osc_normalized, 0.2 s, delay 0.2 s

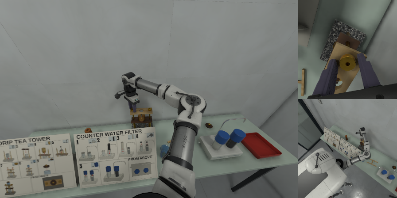R 784 127 250, -1 0 -100, 73 69 -1, 35. Base. Camera 258 2 700, 82 2 -57, 2 -100 0

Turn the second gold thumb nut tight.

[0.002, 0.006, -0.002, 0.004, 0.002, 0.657, 0.37, 0.000, 0.000, 0.000]
